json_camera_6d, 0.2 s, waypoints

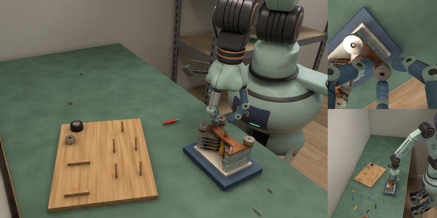R 141 18 747, -3 86 52, 63 -38 67, 31, tips 0 -23 146, 20 11 147, -20 12 146. Base. Camera 497, 3 -86 -52
{"arm": {"position": [0.141, 0.018, 0.747], "rotation": [-0.774, -0.350, 0.528, 0.633, -0.382, 0.673], "gripper": 0.031, "thumb": [0.000, -0.023, 0.146], "index": [0.020, 0.011, 0.147], "middle": [-0.020, 0.012, 0.146]}, "base": [0.000, 0.000, 0.000]}

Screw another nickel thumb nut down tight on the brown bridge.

{"arm": {"position": [0.141, 0.020, 0.747], "rotation": [-0.745, -0.366, 0.557, 0.666, -0.367, 0.650], "gripper": 0.022, "thumb": [0.000, -0.019, 0.147], "index": [0.015, 0.009, 0.147], "middle": [-0.016, 0.010, 0.147]}, "base": [0.000, 0.000, 0.000]}
